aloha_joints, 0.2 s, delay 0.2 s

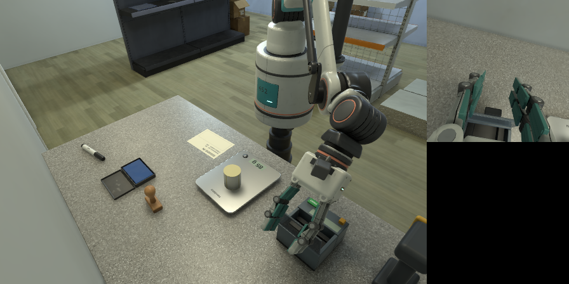R joints -48 60 127 -37 61 -122, 728 570 147, 71 0 -71, -1 -100 0, 55. Torso joints 257. Camera 1007 738 625, -47 -63 -62, -77 63 -7
[-0.833, 1.048, 2.225, -0.642, 1.071, -2.132, 0.45, 0.257]

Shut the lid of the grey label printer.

[-0.861, 0.997, 2.260, -0.652, 1.090, -2.106, 0.45, 0.257]
